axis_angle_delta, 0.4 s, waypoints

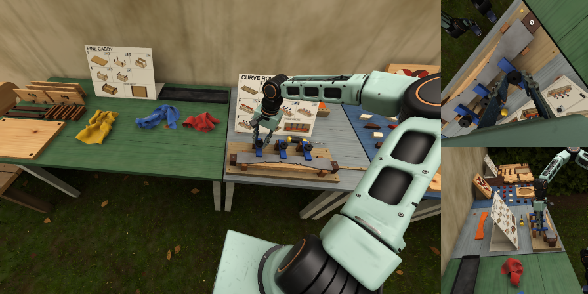R 518 116 918, -1 0 -100, 32 95 0, 35. Base. Camera -8 156 1529, 58 16 -80, 27 -96 0

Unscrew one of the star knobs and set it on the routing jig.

position: 0.0 0.1 0.1; rotation: 0.02 -0.02 1.00 30.2; gripper: 2.4
base: 0.0 0.0 0.0
